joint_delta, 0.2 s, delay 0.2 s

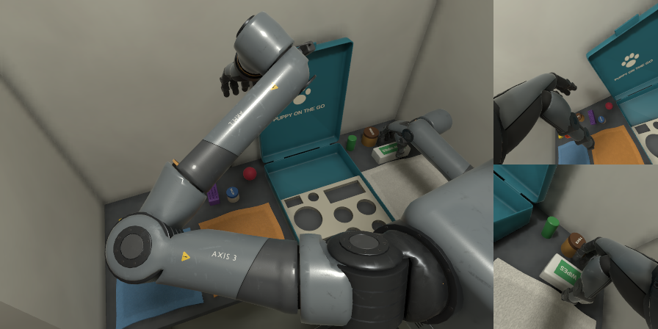R joints -5 14 4 101 10 -60 7, 516 -372 53, 0 0 -100, 99 -14 0, 67, tips 17 5 124, 27 89 125, 6 89 125, -16 89 121. L joints 61 70 -33 131 68 -96 67, 525 159 481, 0 0 -100, -100 0 0, 96, tips 17 13 122, 29 -106 123, 6 -107 125, -18 -107 121. Torso joints 752. Base. Camera 6 382 930, 61 -23 -76, -44 -89 -9

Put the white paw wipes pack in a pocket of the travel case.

R502496496468496531497501t500500500i500500500m500500500r500500500
